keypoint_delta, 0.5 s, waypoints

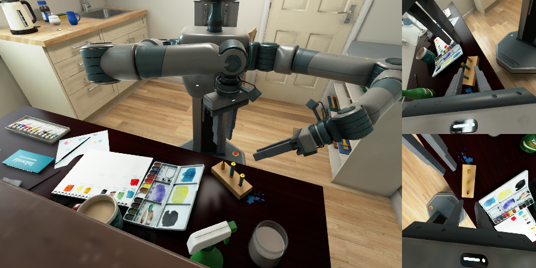R 75 436 500, -1 100 0, -85 0 -53, 36. L 194 473 462, -75 63 18, 51 37 78, 34. Base. Camera 610, 1 64 76, 100 -1 0

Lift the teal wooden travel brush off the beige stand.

R538538466482499517518499480 L532599452437387515468420494 B500500500
